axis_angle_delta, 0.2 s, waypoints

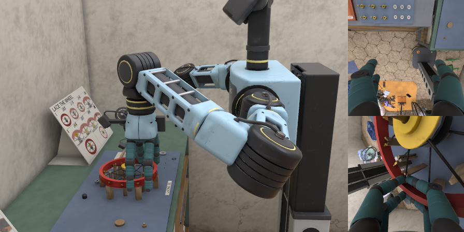R 402 -239 85, -56 41 -72, 54 -49 -69, 0, tips 19 -8 129, 19 7 129, -19 5 129, -19 -5 129. L 332 340 334, 0 0 -100, 0 -100 0, 112, tips 19 66 131, 19 -66 131, -19 -66 131, -19 66 131. Base. Camera 202 1058 683, 8 -95 -30, -100 -8 -2

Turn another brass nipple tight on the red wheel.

right position: 0.0 0.0 -0.1; rotation: 0.91 0.31 0.27 2.5; thumb: 0.0 1.0 -0.5; index: 0.0 -2.1 -1.3; middle: 0.0 -1.9 -1.1; ring: 0.0 1.9 -1.1
left position: 0.0 0.0 0.0
